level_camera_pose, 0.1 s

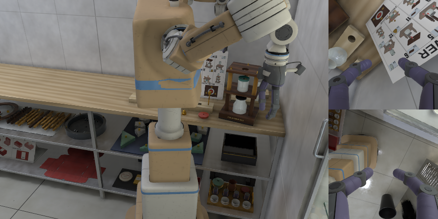R 294 417 730, 0 100 0, 7 0 -100, 33, tips 0 -25 146, 0 24 147. L 336 537 1677, 10 99 7, -53 0 84, 44, tips 0 34 146, 0 -27 147. Base. Camera 838, 0 49 87, 100 0 0
R574604433500600500507500400033t500500500i500500500 L584634669510599507447500584044t500500500i500500500 B500500500

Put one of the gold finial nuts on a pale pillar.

R574604432500600500507500400033t500499500 L584634669510599507447500585034t500493498i500512497
